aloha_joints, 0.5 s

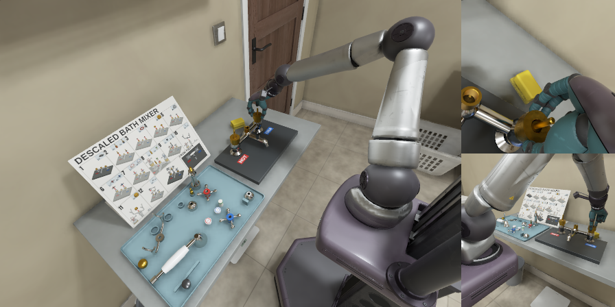R joints 64 45 54 93 -40 27 1, 593 -199 928, -1 0 -100, 100 1 -1, 33, tips 13 22 124, 24 70 125, 6 71 125, -10 41 57, -22 41 52. Torso joints 631. Base. Camera 120 470 1504, 50 -50 -71, -76 -65 -9
[1.112, 0.780, 0.940, 1.627, -0.699, 0.463, 0.018, 0.35, 0.013, 0.022, 0.124, 0.024, 0.070, 0.125, 0.006, 0.071, 0.125, -0.010, 0.041, 0.057, -0.022, 0.041, 0.052, 0.631, 0.000, 0.000, 0.000]

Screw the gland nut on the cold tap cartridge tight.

[0.391, 0.547, 0.156, 1.672, -0.891, 0.526, 1.254, 0.19, 0.019, 0.050, 0.116, 0.022, 0.057, 0.122, 0.006, 0.056, 0.120, -0.010, 0.044, 0.055, -0.022, 0.042, 0.051, 0.632, 0.000, 0.000, 0.000]
